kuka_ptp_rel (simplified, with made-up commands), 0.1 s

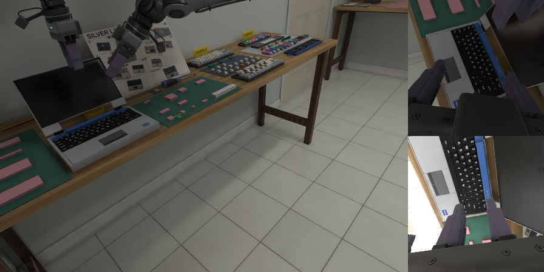R joints 84 43 -103 61 -73 5 -55, 575 -405 236, 0 0 -100, -27 -96 0, 34. L joints 44 -16 -69 56 -18 -43 51, 529 -298 221, 49 -50 -71, -71 -70 0, 94. Torso joints 600. Base. Camera 1021 334 446, -69 -46 -55, -51 86 -8

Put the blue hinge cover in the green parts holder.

R: PTP_REL {A1 -0.03, A2 -0.01, A3 -0.17, A4 0.05, A5 0.17, A6 0.06, A7 0.09}
L: PTP_REL {A1 0.03, A2 0.04, A3 -0.05, A4 0.02, A5 -0.04, A6 0.01, A7 0.09}
SET_torso({t1 -8.7})
